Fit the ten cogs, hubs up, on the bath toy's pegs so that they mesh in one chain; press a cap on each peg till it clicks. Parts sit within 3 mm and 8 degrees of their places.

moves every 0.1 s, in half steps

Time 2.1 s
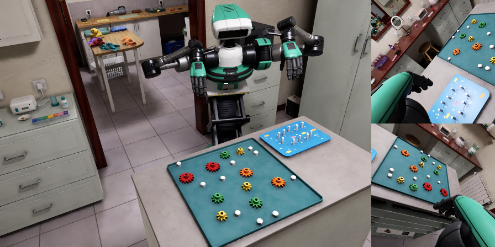C532 R513641555501600499503499400096t515488623i521606624m504606625r487607622l472604602e444631615 L611622542500600501496499600096t515512623i521394624m504394625r487393622l472396602e670614612

hold
hold
Li501500500r500511501l500502501
Li502500500m501500500r500542494l502524507
Li502500500m502500500r502563467l506554496
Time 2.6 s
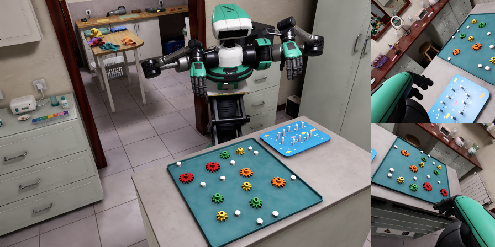C532 R513641555501600499503499400096t515488623i521606624m504606625r487607622l472604602e444631615 L611622542500600501496499600096t515512623i522395624m504394625r487412622l472404606e670614612

Lr503549448l507560468
Lr502521458l504536455
Ll501509466
Ll500499488
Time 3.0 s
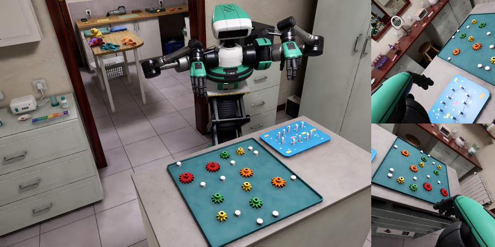C532 R513641555501600499503499400096t515488623i521606624m504606625r487607622l472604602e444631615 L611622542500600501496499600096t515512623i523394624m506394625r490461570l478462564e670614612

Lr500499495l501500495
Lr500499496l501500497 B501498501
Ll500499497 B503494503
B505488506
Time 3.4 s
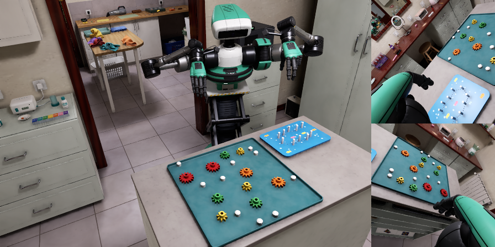C532 R513640554501600499504499400096t515488623i521606624m504606625r487607622l472604602e443631614 L611622542500600501496499600096t515512623i523394624m506394625r490460566l479461560e669614612

B508482509
B511475512
B513469516
L497500498 B516464519
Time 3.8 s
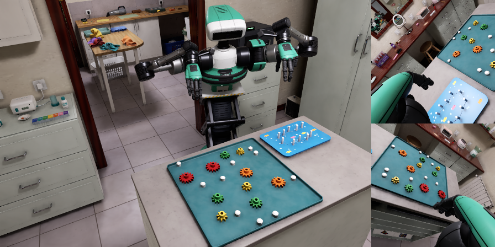C532 R506641547501600499508499400096t515488623i521606624m504606625r487607622l472604602e435631605 L604622539500600501492499600096t515512623i523394624m506394625r490460566l478461560e662614611

B519459521
R498500499 B521454523
B522449526
B525445528
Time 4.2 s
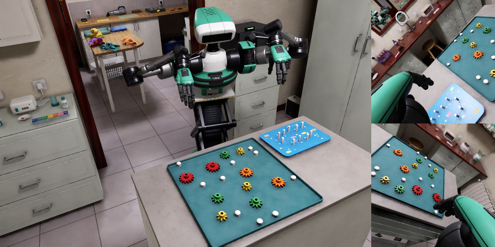C532 R496641534501600500515499401096t515488623i521606624m504606625r487607622l472604602e422631588 L594622532500600501485499599096t515512623i523394624m506394625r490460566l478461560e647614608

B527441530
B528438531
B529435533
B531433534
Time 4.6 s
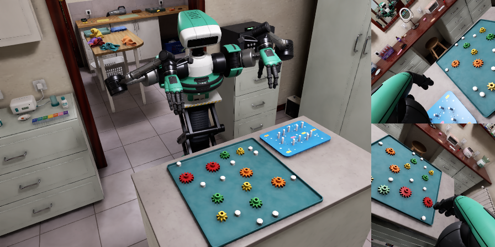C532 R483641515501600500524499403096t515488623i521606624m504606625r487607622l472604602e405631563 L581622523500600501476499597096t515512623i523394624m506394625r490460566l478461560e627614603

B532432535
B532432535
B531431535
B531431535
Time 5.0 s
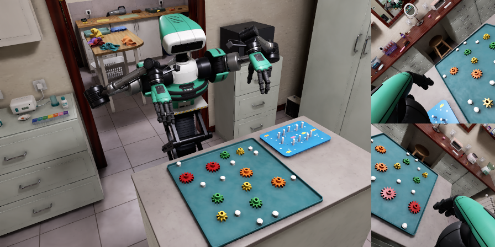C532 R471641493501600500534500406096t515488623i521606624m504606625r487607622l472604602e388631533 L568622511499600501466499594096t515512623i523394624m506394625r490460566l478461560e606614596

B531432535
B531433534
B530435533
B529438531
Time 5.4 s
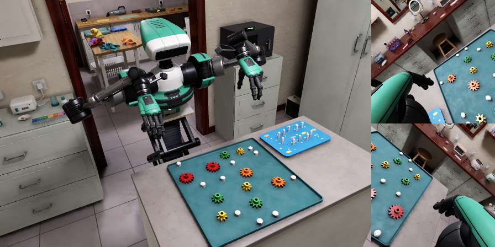C532 R463641473501600500542499409096t515488623i521606624m504606625r487607622l472604602e376631502 L557622499500600501458499591096t515512623i523394624m506394625r490460566l478461560e586614586

B527441530
B525444528
B523449526
B521453524
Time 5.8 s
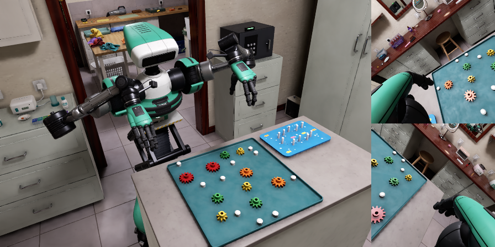C532 R456641452501600500550499413096t515488623i521606624m504606625r487607622l472604602e367631475 L547622486500600501450499587096t515512623i523394624m506394625r490460566l478461560e570614577

B519458522
B516463519
B514469516
B511474513
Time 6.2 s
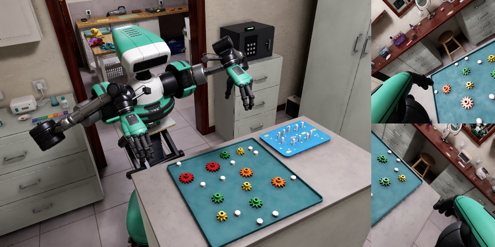C532 R453641439501600500554500416096t515488623i521606624m504606625r487607622l472604602e363631457 L543622479500600501445499584096t515512623i523394624m506394625r490460566l478461560e559614570

B509480510
B506487506
B503493503
hold
